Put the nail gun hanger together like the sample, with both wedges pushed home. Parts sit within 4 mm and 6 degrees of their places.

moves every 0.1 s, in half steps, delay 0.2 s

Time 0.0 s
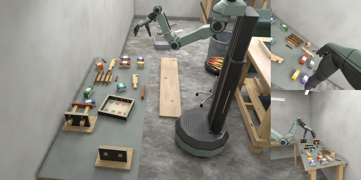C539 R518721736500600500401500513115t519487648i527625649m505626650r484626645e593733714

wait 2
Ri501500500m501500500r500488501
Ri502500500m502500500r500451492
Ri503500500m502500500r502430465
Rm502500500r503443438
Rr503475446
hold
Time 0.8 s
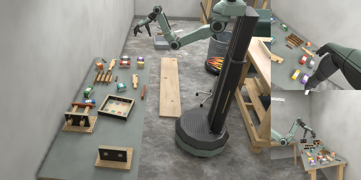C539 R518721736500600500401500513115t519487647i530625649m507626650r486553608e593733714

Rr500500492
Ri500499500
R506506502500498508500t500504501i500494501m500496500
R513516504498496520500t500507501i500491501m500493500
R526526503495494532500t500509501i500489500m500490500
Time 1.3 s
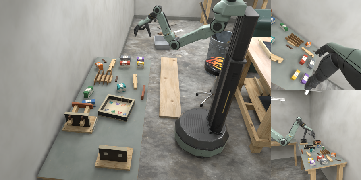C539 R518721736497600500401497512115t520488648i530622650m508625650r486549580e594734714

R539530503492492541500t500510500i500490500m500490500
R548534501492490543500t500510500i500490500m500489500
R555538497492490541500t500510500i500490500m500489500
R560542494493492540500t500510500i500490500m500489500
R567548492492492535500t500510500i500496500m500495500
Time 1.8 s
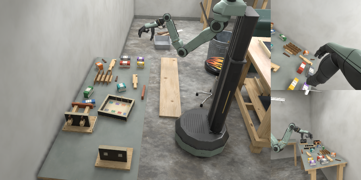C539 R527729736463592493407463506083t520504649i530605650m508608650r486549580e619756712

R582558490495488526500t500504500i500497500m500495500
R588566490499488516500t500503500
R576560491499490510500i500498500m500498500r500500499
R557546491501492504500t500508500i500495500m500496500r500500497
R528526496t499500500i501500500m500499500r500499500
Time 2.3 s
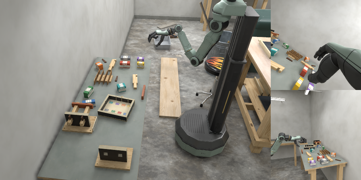C539 R549745733443581485418442498067t520513649i530598650m508600650r486549579e647770698

R508510500t500499500r500500501
Ri500503500
hold
R501498498
R501490498e499490502
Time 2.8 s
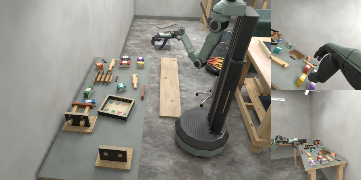C539 R551747733444581485418443497066t520514649i531599650m508599650r486548580e650771695

R498474499e499472502
R500460500e498460501
R500450500e496456505
R500450500e496456507
R500456500e497458503
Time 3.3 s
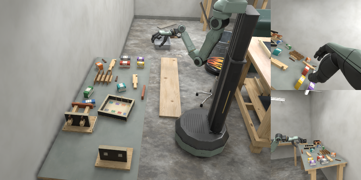C539 R551738733444581485418443497066t520514649i531599650m508599650r486548580e650764696

R500462500e500460500
R500462500e501460498
R500466500e503460497
R500478500e506466493
hold
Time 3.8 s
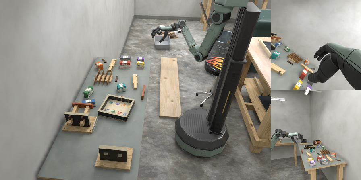C539 R551727733444581485418443497066t520514649i531599650m508599650r486548580e650752696

hold
hold
hold
hold
B500500501
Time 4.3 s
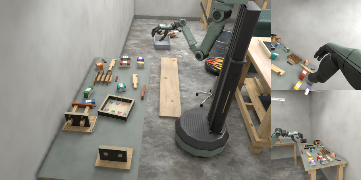C539 R551726733444581485418443497066t520514649i531599650m508599650r486548580e650750695

B501500504
B501500509
B502500515
B503500520
B504500525
R499500498 B505500530
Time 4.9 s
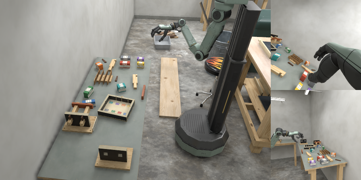C539 R548726729444581483418443494066t520514649i531599650m508599650r486548580e649750694

B505500536
B506500540
B506500544
R501500498500498500500 B507500548
B508500552
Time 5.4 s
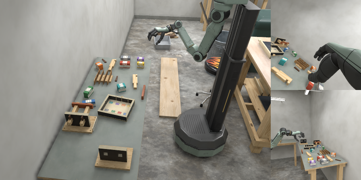C539 R539726710447581476420443484066t520514649i531599650m508599650r486548580e643750689

B509500555
B509500558
B509501561
B509501563
R501498498 B510501565
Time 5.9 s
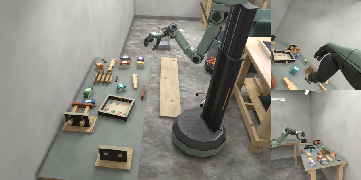C539 R531726679454581465425443467066t520514649i531599650m508599650r486548580e636750679

B510501567
B510501568
B510501568
B511501568
B511501569
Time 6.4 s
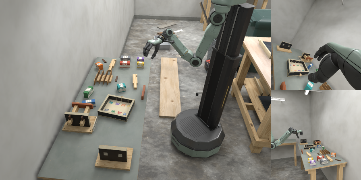C539 R529726639464581454436443448066t520514649i531599650m508599650r486548580e631750667

B510501569
B510501567
B510501566
B510501564
B509501562
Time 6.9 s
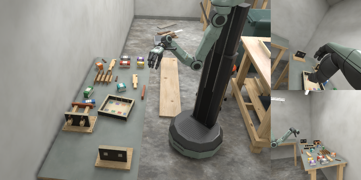C539 R538726599477581447452443433066t520514649i531599650m508599650r486548580e629750653

B509501559
B509501557
B508501554
B507501550
R499500502 B507501546
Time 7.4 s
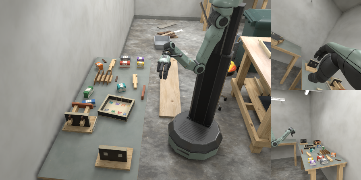C539 R555726567490581443469443424066t520514649i531599650m508599650r486548580e631750640

B506501542
B505501537
B505501533
B504500528
B503500523
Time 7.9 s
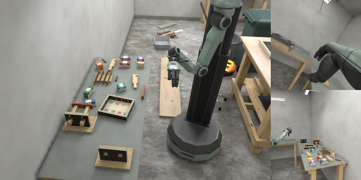C539 R570726547500581442481443420066t520514649i531599650m508599650r486548580e633750632

B503500518
B502500514
R498500501 B501500508
hold
B502500497
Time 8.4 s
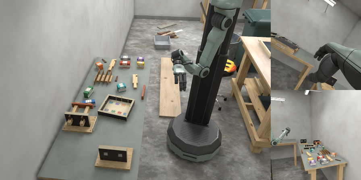C539 R578726539504581442487443419066t520514649i531599650m508599650r486548580e634750629

B504500491
B507500484
B511500479
R498500499500502500500 B514500474
B516500468
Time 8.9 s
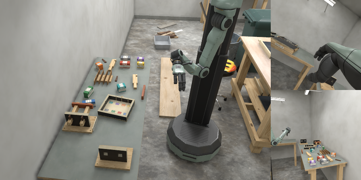C539 R574726540502581442485443419066t520514649i531599650m508599650r486548580e632750628

B518500463
B521499459
B523499454
R498502499 B525499450
B527499446
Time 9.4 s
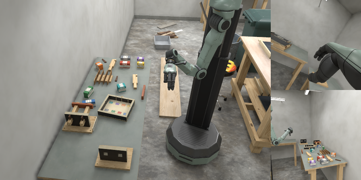C539 R555726543494581442474443422066t520514649i531599650m508599650r486548580e624750622

B529498441
B531498438
B533498437
B534498435
R498500499 B534498432
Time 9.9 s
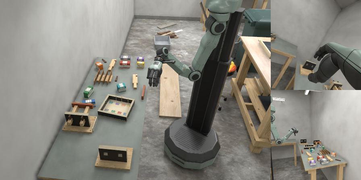C539 R527726554482581445458443429066t520514649i531599650m508599650r486548580e610750616

B535497431
B536497430
R499500502 B537497431
B537497431
B536497432
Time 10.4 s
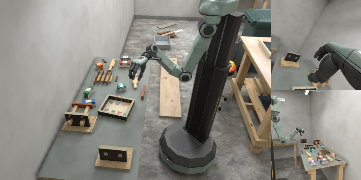C539 R496726575468581451441443443066t520514649i531599650m508599650r486548580e592750614

B536497433
B536497434
B535497436
B533497438
B532497440
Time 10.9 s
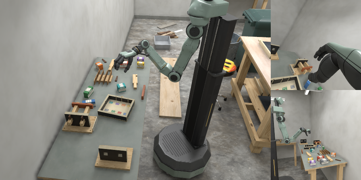C539 R470726604457581461428443460066t520514649i531599650m508599650r486548580e574750616

B531498443
B529498447
B527498449
B526498453
B524498457
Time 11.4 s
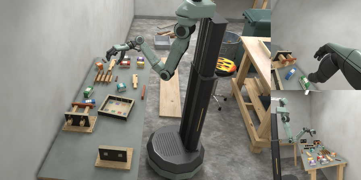C539 R454726636449581473421443479066t520514649i531599650m508599650r486548580e560750621

B521498462
B518499466
B516499471
R501498496 B513499474
B510499478
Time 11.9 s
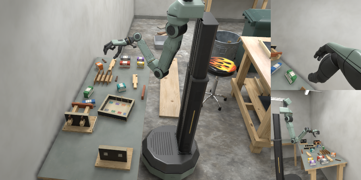C539 R448726655445581480419443490066t520514649i531599650m508599650r486548580e550750626

B508499484
B505499489
B502499494
hold
hold
